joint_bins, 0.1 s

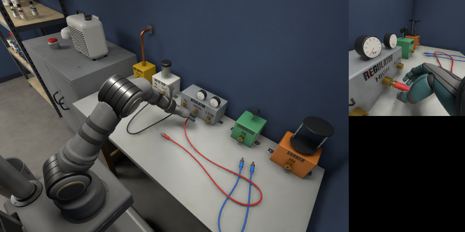R joints 16 41 35 101 86 -61 -3, 599 -15 45, 65 0 -76, 0 -100 0, 28, tips 11 19 105, 18 60 105, 3 59 105. Torso joints 464. Base. Camera 58 -369 651, 56 46 -69, 66 -75 3

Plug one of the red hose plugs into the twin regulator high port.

128 128 128 128 128 128 128 88 128 128 128 128 128 128 128 128 128 128 128 128 128
